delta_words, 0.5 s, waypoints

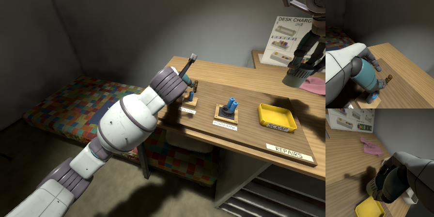R 488 225 442, -1 100 -1, 98 1 21, 48, tips 22 24 153, 31 92 155, 6 93 154. L 114 331 524, 69 57 44, 56 -4 -83, 15, tips 22 -33 153, 23 -83 155, 9 -54 92. Base. Camera 435, 0 69 73, 100 0 0

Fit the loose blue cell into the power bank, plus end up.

R right 0 tipaway 0 close 15t503529493i498482496m501490497 L left 45 up 12 near 87 tipaway 2 tipleft 1 open 1t500500500i500500500m500499500 B500500500
